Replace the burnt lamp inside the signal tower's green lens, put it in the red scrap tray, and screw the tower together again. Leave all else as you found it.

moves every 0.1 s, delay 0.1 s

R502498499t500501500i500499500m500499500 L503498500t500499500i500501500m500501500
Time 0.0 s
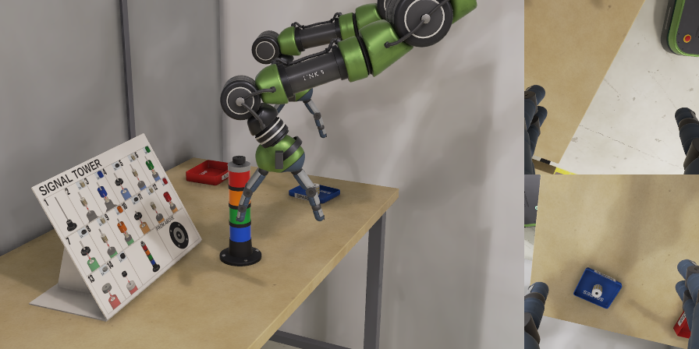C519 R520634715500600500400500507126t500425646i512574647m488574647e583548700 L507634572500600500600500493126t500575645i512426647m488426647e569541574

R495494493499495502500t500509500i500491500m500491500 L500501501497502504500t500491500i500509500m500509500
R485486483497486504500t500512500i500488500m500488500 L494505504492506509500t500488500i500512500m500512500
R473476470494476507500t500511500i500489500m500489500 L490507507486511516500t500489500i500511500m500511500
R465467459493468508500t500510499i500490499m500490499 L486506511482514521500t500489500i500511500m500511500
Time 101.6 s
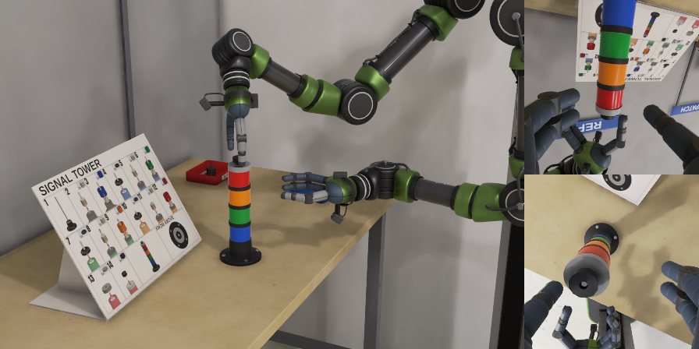C519 R482627650501600500484500599100t500441645i512558647m488558647e553606695 L513647642400500506494501400065t500542646i512460646m488460646e638639603

R484499524
R495499530
R504499529
R512500524
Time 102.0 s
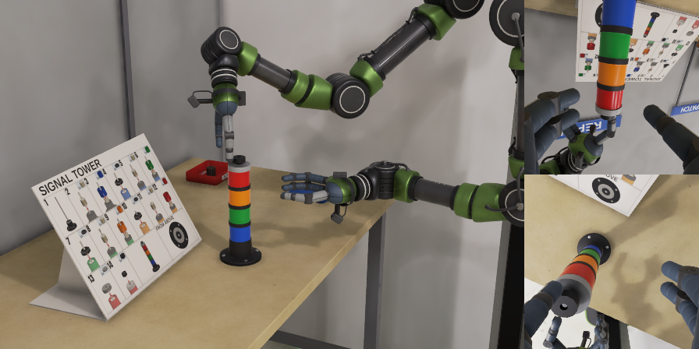C519 R478627658500600500485500599102t500439645i512558647m488558647e551606699 L513647642400500506494501400065t500542646i512460646m488460646e638639603

R519500518
R527500509
R530500500t500499500
R524499489
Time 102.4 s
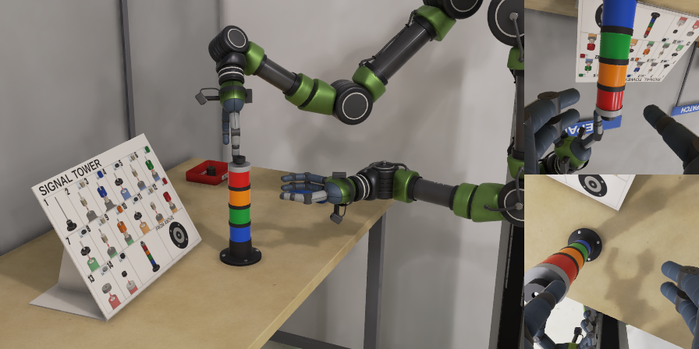C519 R485627663500600500486500599096t500445646i512558647m488558647e556611701 L514647642400500506494500400065t500542646i512460646m488460646e638639603

R516500481t500496500
R505501476t500494499
R496501475t500493499
R486499480t500492499
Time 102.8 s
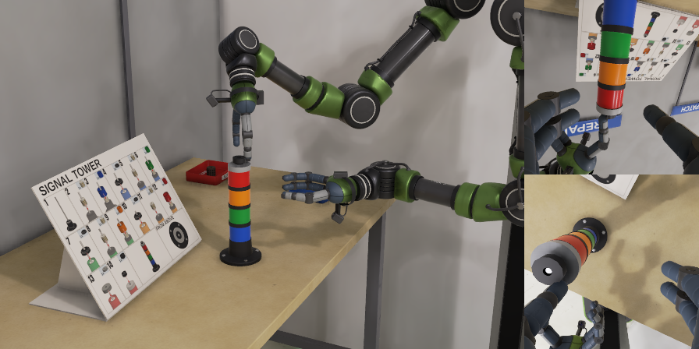C519 R488627657501600500484500599097t500444646i512558647m488558647e557612698 L514647642400500506494500400065t500542646i512460646m488460646e638639603

R479499487t500492499
R476499498t500497499
R479499508
R487498517t500502500
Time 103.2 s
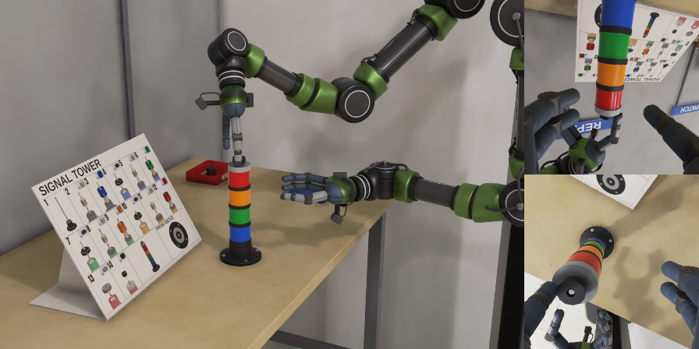C519 R480627654501600500484500599106t500435644i512558647m488558647e552607697 L513648641400500506494501400065t500542646i512460646m488460646e638639603

R495499522t500504501
R505499522t500505501
R513500521t500508502
R523500514t500510502
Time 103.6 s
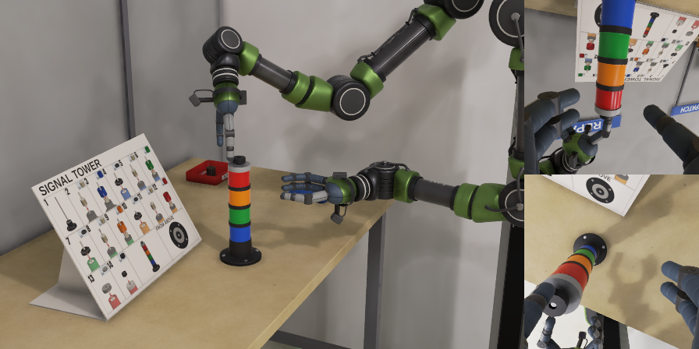C519 R478627660499600500487500599106t500435644i512558647m488558647e552608700 L513648641400500506494501400065t500542646i512460646m488460646e638639603

R530501507t500510502
R532502495t500506501
R523500484
R510500478t500497500
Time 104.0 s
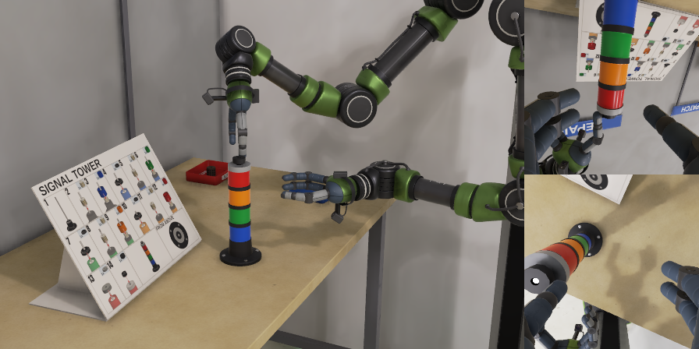C519 R487627661500600500485500599095t500446646i512558647m488558647e557613701 L514647642400500506494500400065t500542646i512460646m488460646e638639603

R499501476
R489500481t500495499
R484500482500499500500t500494499
R488500472500493501500t500496499
